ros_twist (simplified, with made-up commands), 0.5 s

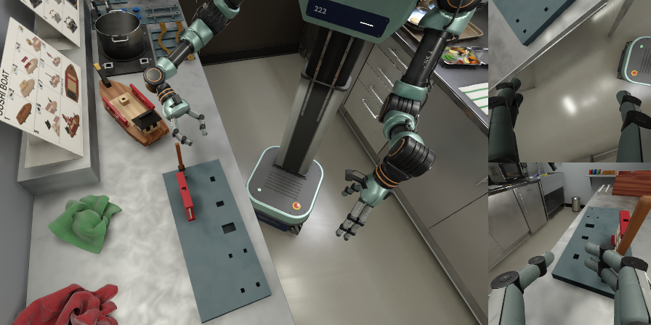R 478 -309 154, 37 85 -37, 92 -40 0, 42, tips 0 -30 146, 12 29 146, -12 28 147. L 557 202 211, 25 -21 -94, -97 -11 -23, 126, tips 0 75 145, 12 -74 147, -12 -74 147. Base. Camera 998 40 926, -53 -17 -83, -41 91 8

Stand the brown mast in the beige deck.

right_twist: {linear: {x: 0.001, y: 0.001, z: 0.000}, angular: {x: 0.00, y: 0.00, z: 0.00}}
right_gripper: {position: 0.042}
right_thumb: {thumb_x: 0.000, thumb_y: 0.000, thumb_z: 0.000}
right_index: {index_x: 0.000, index_y: 0.000, index_z: 0.000}
right_middle: {middle_x: 0.000, middle_y: 0.000, middle_z: 0.000}
left_twist: {linear: {x: 0.002, y: 0.001, z: -0.001}, angular: {x: 0.00, y: 0.00, z: 0.00}}
left_gripper: {position: 0.126}
left_thumb: {thumb_x: 0.000, thumb_y: 0.000, thumb_z: 0.000}
left_index: {index_x: 0.000, index_y: 0.000, index_z: 0.000}
left_middle: {middle_x: 0.000, middle_y: 0.000, middle_z: 0.000}
cmd_vel: {linear: {x: 0.177, y: 0.183}, angular: {z: -0.532}}
